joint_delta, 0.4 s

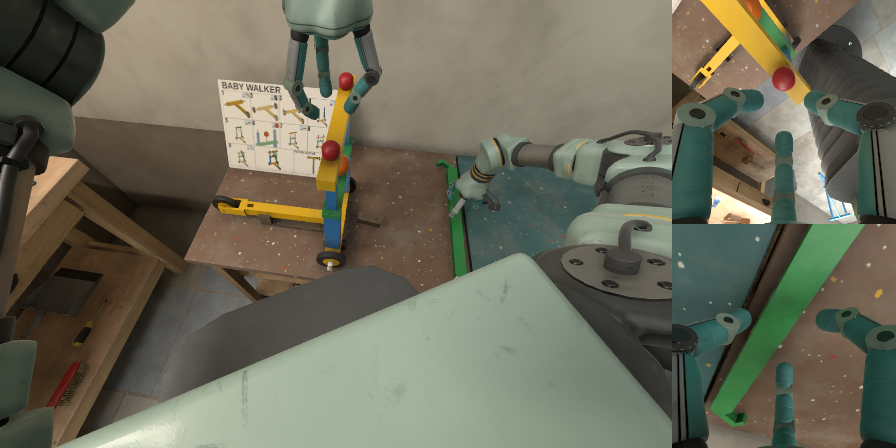R joints 53 71 -89 71 -107 63 105, 387 -581 54, 0 0 -100, 51 86 0, 63, tips 0 -40 147, 34 20 146, -34 20 146. L joints 107 -11 -68 76 159 -144 -160, 399 -142 529, 0 -1 -100, -64 -77 0, 42, tips 0 29 146, 25 -14 147, -25 -15 147. Torso joints 482. Base. Camera 89 -29 742, 48 -19 -86, -37 -93 0

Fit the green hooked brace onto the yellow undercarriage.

R494492499493499493504504t500498500i502501500m498501500 L500500500500500500500499t500500500i500500500m500500500 B500500500
